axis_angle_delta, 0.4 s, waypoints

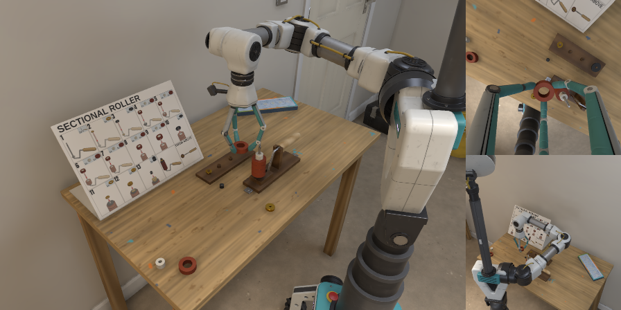R 457 -79 968, 0 1 -100, -44 -90 -1, 40, tips 0 -25 198, 23 14 199, -23 14 199. Base. Camera 240 731 1555, 23 -77 -59, -96 -29 1

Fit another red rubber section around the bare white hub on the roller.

position: -4.5 -6.8 2.6; rotation: -0.57 0.82 0.04 0.5; gripper: 2.5; thumb: 0.0 2.1 -0.6; index: -3.0 -1.8 -1.1; middle: 3.1 -1.7 -1.2
base: 0.0 0.0 0.0
